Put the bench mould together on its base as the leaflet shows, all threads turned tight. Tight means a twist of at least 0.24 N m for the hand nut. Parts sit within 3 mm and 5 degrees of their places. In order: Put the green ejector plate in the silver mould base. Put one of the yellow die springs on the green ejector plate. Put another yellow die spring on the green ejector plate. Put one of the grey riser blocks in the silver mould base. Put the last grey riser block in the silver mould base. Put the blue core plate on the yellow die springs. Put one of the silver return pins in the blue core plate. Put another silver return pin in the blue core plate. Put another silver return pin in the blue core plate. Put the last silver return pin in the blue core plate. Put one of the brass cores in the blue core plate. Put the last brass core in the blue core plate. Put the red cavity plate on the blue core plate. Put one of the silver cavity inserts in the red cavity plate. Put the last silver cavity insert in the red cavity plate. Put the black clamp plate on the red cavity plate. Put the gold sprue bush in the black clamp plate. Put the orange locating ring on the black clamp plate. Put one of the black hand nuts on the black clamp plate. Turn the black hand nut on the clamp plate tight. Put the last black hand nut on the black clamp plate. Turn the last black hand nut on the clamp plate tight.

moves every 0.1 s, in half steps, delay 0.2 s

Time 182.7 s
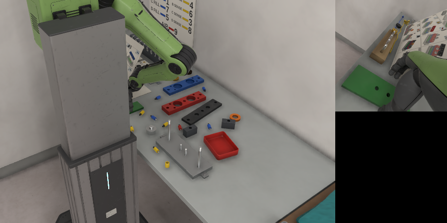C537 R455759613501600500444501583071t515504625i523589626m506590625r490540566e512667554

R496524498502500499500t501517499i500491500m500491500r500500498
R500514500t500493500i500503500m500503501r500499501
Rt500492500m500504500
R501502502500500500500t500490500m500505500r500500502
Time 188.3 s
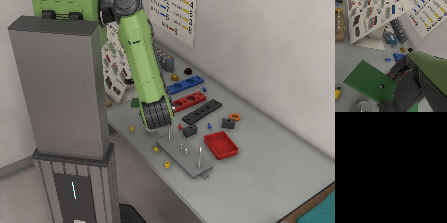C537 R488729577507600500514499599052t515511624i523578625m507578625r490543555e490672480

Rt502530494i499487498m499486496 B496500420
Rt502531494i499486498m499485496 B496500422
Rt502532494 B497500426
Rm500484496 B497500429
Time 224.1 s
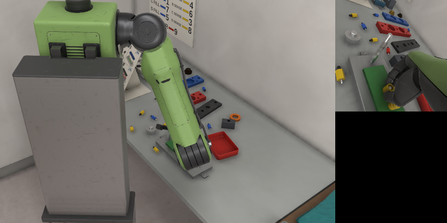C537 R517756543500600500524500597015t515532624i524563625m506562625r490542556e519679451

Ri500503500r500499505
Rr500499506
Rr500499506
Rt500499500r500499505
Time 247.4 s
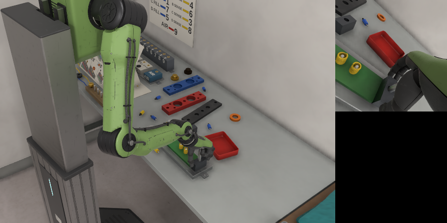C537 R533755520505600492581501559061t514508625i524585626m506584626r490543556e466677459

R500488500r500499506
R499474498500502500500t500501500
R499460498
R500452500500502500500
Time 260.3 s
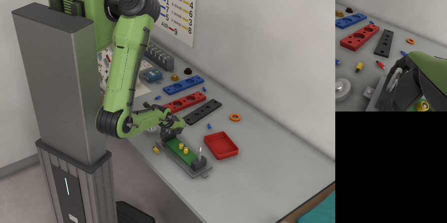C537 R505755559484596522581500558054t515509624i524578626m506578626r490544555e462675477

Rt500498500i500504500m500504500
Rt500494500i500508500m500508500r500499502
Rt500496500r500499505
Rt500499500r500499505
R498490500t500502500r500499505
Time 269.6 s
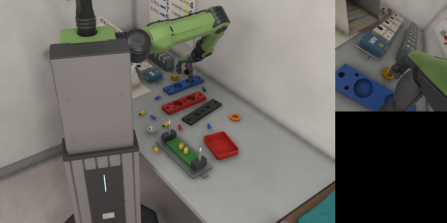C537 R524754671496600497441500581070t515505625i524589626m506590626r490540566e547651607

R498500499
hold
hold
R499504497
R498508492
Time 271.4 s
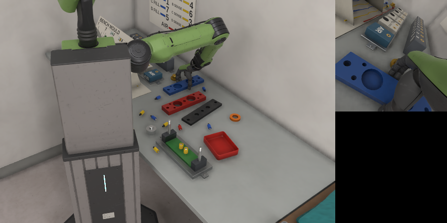C537 R524765669496600497441500581069t515505625i524589626m506589625r490540566e548662606

hold
hold
Rt500505500i500495500m500494500
Rt500511500i500489500m500488500
Rt500511500i500489500
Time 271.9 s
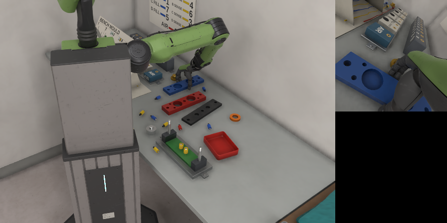C537 R524765669496600497441500581069t515505625i524588626m506589625r490540566e548662606

Rt500502500i500500499m500499500
Rt501515498i499496499m500496498r500500498
Rt503533493i499487498m500487496r500500497
Rt504545486i498479497m500480494
Rt504542487r500500497
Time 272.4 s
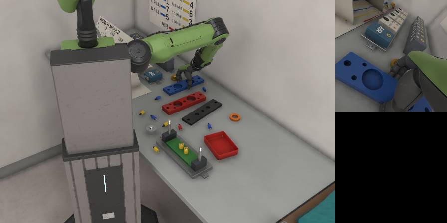C537 R524765669496600497441500581054t515513624i523582625m506582625r490540565e548662606

Rt504546484i498474495m499475493r500500497
Rt504544485
Rt504541487i498477496m499477494r500500497
Rt503535490i499481497m500482496
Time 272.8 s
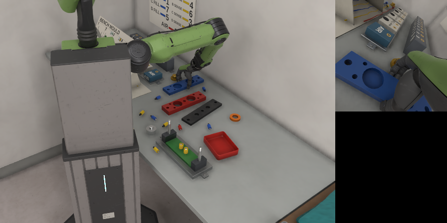C537 R524765669496600497441500581051t515514624i524581625m506581625r490540561e548662606

Rt502529493i499485498m500486497r500501497
Rt501520497i500489499m500490499r500501497
R498494499t501515498i499492499m500492499e500494500
R499484497t500514498r500501499e500484500
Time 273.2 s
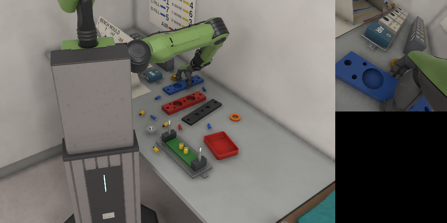C537 R524765669496600497441500581052t515514624i524581625m506581625r490541558e548662606

R500474500t501516498m500491498r500502499e500474500
R500464500t501524496i499488499m499488497e500466500
R498454499t503536491i499482497m499482495r500501500e499460502
R498446499t504543487i498478496m499479494e499454502
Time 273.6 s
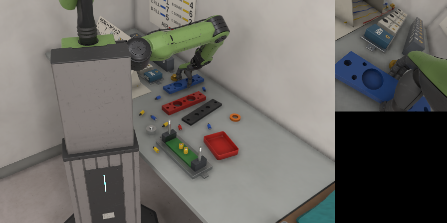C537 R524760669496600497441500581053t515513624i524580625m506581625r490543556e548657606

R498442499i498479496e499454502
R498442499e499454502
R499444497t503539489m500480495e499454502
R501446496t503536490i499481497m500482495e499456502
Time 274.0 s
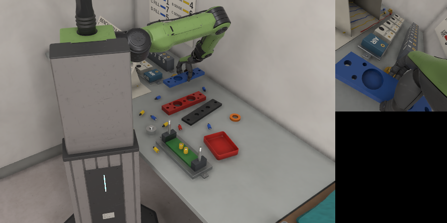C537 R524751669495600497441500580052t515514624i523580625m506580625r490543556e548647606

R501448496t502533492i499483497m500483496e499456502
R499446494t502527494i499486498m500486497e499456502
R499446494t501525495i499488498m500488497e499456502
R499446494t501523496m500488498e499456502
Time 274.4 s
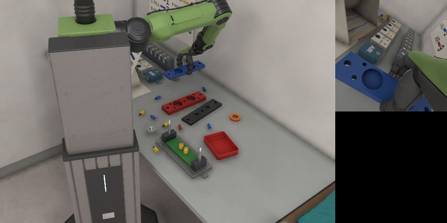C537 R524741670495600497440500580052t515513625i524580625m506580625r490543556e548637606

R501448496t501522497i499489499m499489498e499456502
R499448494t501521497e499456502
R499448494t502524496m499488497e499456502
R499448494t502528494i499487498m500486496e499456502
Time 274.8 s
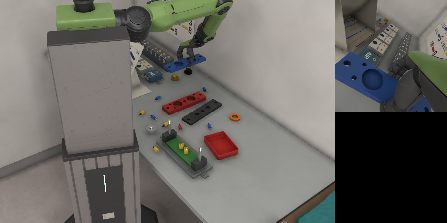C537 R524729670495600497440500580053t514512625i524580625m506580626r490543556e548627606

R501448496t503531493i499485498m500485496e499456502
R499448494t503535491i499483497m500483495e499456502
R498446496t503538490i499481497m499481495e499456502
R498446496t503537490e499456502
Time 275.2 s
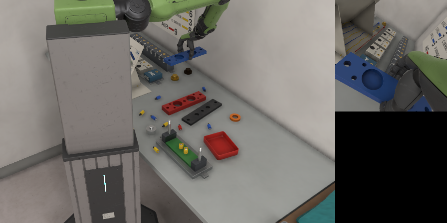C537 R524719670495600497440500580052t515513624i524580625m506580625r490543556e548617606

R501446496t503535491i498482497m499482495e499456502
R501448496t503534492i498483497m500483496e499456502
R499450494t502530494i499485498m500485497e499456502
R499450494t502526495i499487498m500487497e499456502
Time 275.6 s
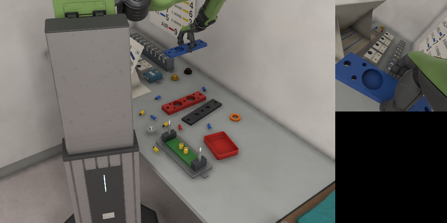C537 R524709670495600497440500580052t515513625i523580625m506580625r490543556e548607606

R498456496t502524496i499488499m500488498e500456500
R498464496t502522497i499489499m500489498e500462500
R499474497t502521497i499490499e500474500
R498486499t502524496i499488498m500488497
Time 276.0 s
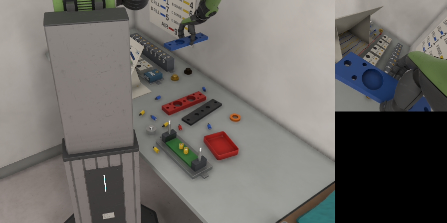C537 R524701669496600497441500581052t515513625i524580626m506580626r490543556e548597606

Rt502529494i499486498m499486496
R499498502t502533492i499484497m499484495
Rt503535491i499483497m499483495
hold
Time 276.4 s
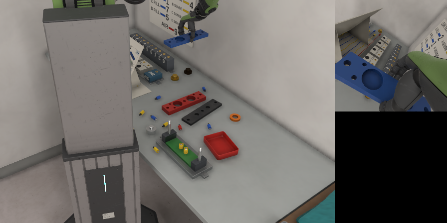C537 R524699669496600497441500581052t515513625i524580626m506580625r490543556e548596606

hold
Rt502533492i499484497m500484496 B500500499
Rt502531493i499485497m500485496 B499500493
Rt502528494i499487498m500487497 B498500483
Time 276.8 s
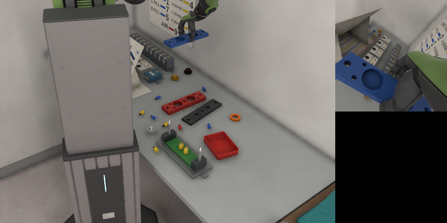C537 R524699669496600497441500581052t515513625i524580625m506580625r490543556e548596606

Rt502525495i499488498m500488497 B496500472
Rt501524496i499489499 B495500463
R502496497t501523496m499489498 B494500456
R501498498500502500500t502524496 B493500448
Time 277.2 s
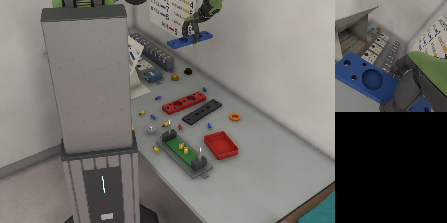C537 R533699661496600497447501585052t515513625i524580625m507580625r490543556e553595596

R500498500t502525495i499488498m499488497 B492500441
Rt502529494i499485498m500485496 B491501434
Rt502532493i498484498m500484496 B491501429
Rt503534492i498483497m500483495 B490501426
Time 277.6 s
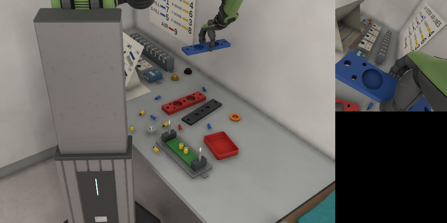C537 R551699642496600497461501592052t515513624i524580625m506580626r490543556e561596571

B489501422
R498498500t503533492 B489501419
Ri499484497m499484496 B489501419
Rt502532493m499485496 B489501419
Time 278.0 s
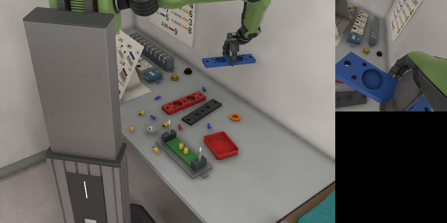C537 R574699603495600499486501599052t515513624i524580625m506580625r490543556e566596537

Rt502531494i499485498 B489501421
Rt502529494i499486498m500486497 B490501424
R498496502t502528494i499487498m500487497 B490501427
Rt502527495 B491501432
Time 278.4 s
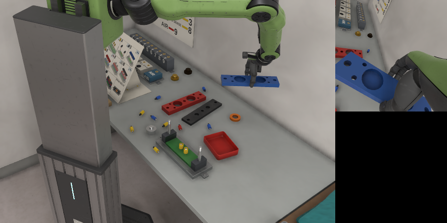C537 R585699568495600500508501600052t515513625i524580625m506580625r490543556e562596501

Rt502526495 B492501438
B493501444
Rt502527495 B493501452
R499496504 B494500460
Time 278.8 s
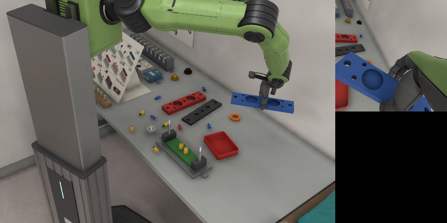C537 R588699530495600501530500596052t515513625i524580625m506580625r490543556e552596473

R498496505 B496500468
B497500477
B498500486
R500496504t502529494
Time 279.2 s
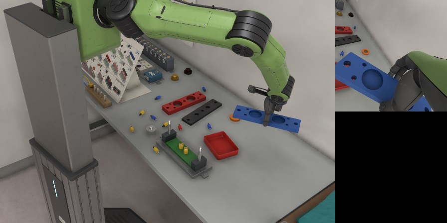C537 R586699513495600502539500592052t515513625i524580625m506580625r490543556e545596460

hold
hold
hold
hold
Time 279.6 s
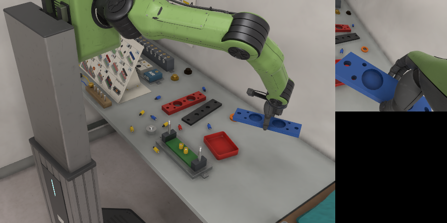C537 R586699512495600502540501592052t515513624i524580625m506580625r490543556e545595459

R487492519501502502500
R472490539502504504500
R452494555503508501500
R432500559504512494500
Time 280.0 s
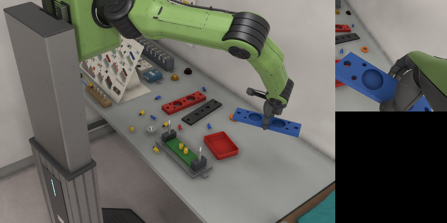C537 R584698514494600502541501591052t515513624i524580625m506580625r490543556e545594460

R420504547506518489500
R413506526508522488500
R410508510509526487500
R415508501510528489500
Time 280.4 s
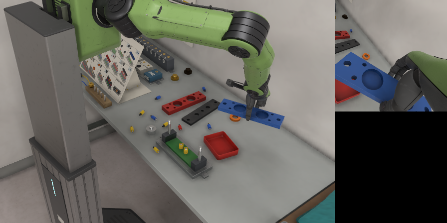C537 R567699526501600506553494585052t515513624i524580625m506580625r490543556e541599454

R424508497508530490500
R433508498507532492500
R439512501505532496500
R441516505502530499500
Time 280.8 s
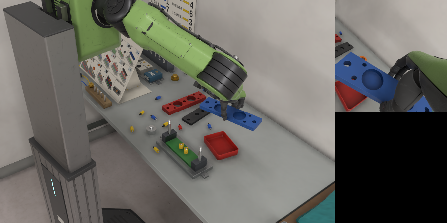C537 R551701525511599511570484570052t515513624i524580625m506580625r490543556e521624437

R440520514501526502500
R440522523498522505500
R437526531496516511500
R433532537493508514500
